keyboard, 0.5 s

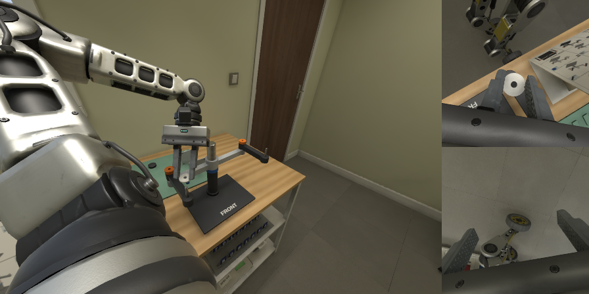R 336 508 -465, 0 100 0, -42 0 -91, 110. L -92 246 289, -6 84 -54, -99 0 11, 28. Base. Head 55 30. Camera 1300, 0 50 87, 100 0 0

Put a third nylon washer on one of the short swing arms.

L> d1 f15 s10 x28
